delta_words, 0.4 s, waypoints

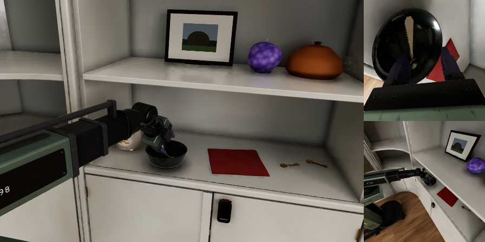R -44 417 910, 32 74 59, 40 -67 62, 56. Camera 506, 1 35 94, 100 -4 0

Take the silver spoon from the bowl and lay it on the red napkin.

R right 1 down 36 away 6 tipnear 16 cw 3 tipleft 23 close 24
